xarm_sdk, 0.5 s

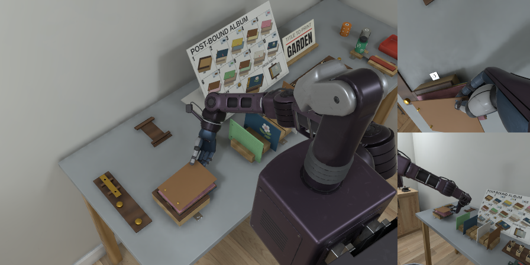R 479 -9 877, -55 81 -21, 14 -15 -98, 0, tips 13 35 104, 18 44 105, 3 44 105, -10 43 102, -23 41 92. Base. Camera -155 359 1895, 55 -34 -77, -53 -85 0
arm.set_servo_cartesian([479.3, -8.9, 876.6, -102.1, -1.9, 34.4])
arm.set_gripper_position(0)
arm.move_thumb(12.8, 35.1, 104.0)
arm.move_index(18.2, 43.7, 105.5)
arm.move_middle(3.2, 43.8, 104.7)
arm.move_ring(-10.2, 43.1, 102.5)
arm.move_little(-23.1, 40.9, 91.8)
base.move(0.0, 0.0, 0.0)

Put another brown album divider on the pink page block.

arm.set_servo_cartesian([479.2, -7.2, 868.4, -105.2, -0.4, 34.6])
arm.move_thumb(13.5, 61.1, 90.0)
arm.move_index(15.4, 23.8, 94.7)
arm.move_middle(3.6, 38.6, 102.0)
arm.move_ring(-9.8, 38.9, 100.4)
arm.move_little(-22.7, 40.6, 91.8)
